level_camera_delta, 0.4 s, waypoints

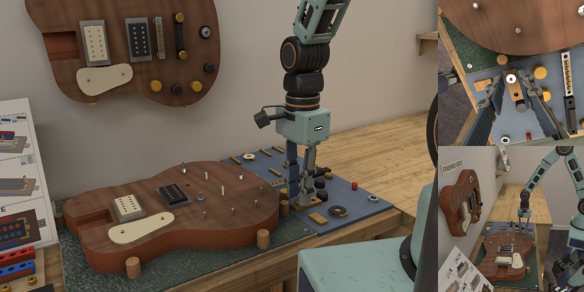R 149 360 650, 0 100 0, -45 0 90, 28. Base. Camera 412, -2 36 93, 100 5 0

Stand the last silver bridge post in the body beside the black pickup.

R500505500500500500500 B500500500
